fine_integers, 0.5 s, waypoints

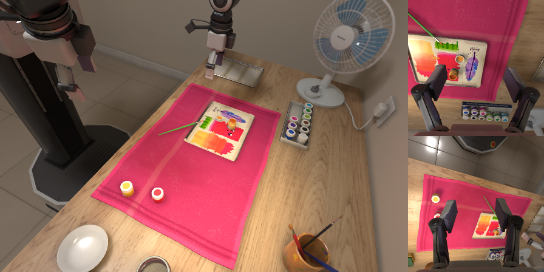R 468 -189 1037, -21 26 -94, -33 89 31, 60. L 613 185 917, -1 0 -100, -7 100 0, 86. Camera 819 -437 1301, -22 64 -74, 91 41 9
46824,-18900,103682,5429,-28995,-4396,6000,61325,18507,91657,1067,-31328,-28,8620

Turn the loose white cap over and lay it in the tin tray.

53951,-6894,98023,13964,-25307,-14071,6000,66720,14526,82194,2564,-31302,-22,4842
